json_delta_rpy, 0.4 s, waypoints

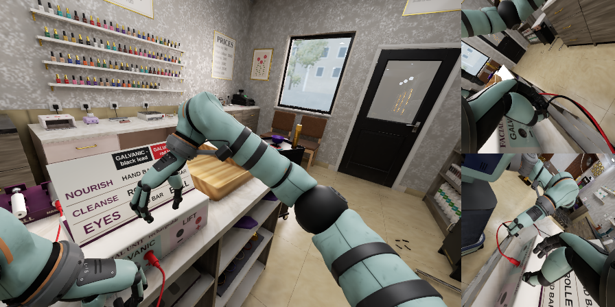R 532 -30 1042, 1 -4 -100, -32 95 -4, 39, tips 12 14 105, 20 65 105, 5 65 105. L 428 34 948, 1 -1 -100, -31 95 -1, 6, tips 14 -30 104, 20 -48 105, 6 -49 105. Base. Camera 234 -34 1281, 86 -37 -36, -36 -93 10

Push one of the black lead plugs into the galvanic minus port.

{"right": {"position": {"x": -1.6, "y": -1.2, "z": -0.4}, "rotation": {"roll": 0.0, "pitch": 0.1, "yaw": 0.0}, "thumb": {"thumb_x": -0.2, "thumb_y": 0.2, "thumb_z": 0.0}, "index": {"index_x": -0.8, "index_y": -0.7, "index_z": 0.0}, "middle": {"middle_x": 0.0, "middle_y": -0.1, "middle_z": 0.0}}, "left": {"position": {"x": 9.6, "y": -13.3, "z": -0.5}, "rotation": {"roll": 0.3, "pitch": 0.7, "yaw": -0.9}, "grip": 0.00, "thumb": {"thumb_x": 3.2, "thumb_y": -24.1, "thumb_z": -11.1}, "index": {"index_x": -2.4, "index_y": 10.8, "index_z": -4.6}, "middle": {"middle_x": -1.9, "middle_y": 11.7, "middle_z": -6.2}}, "base": {"forward": 0.1, "left": -0.2, "turn_left": 0.0}}
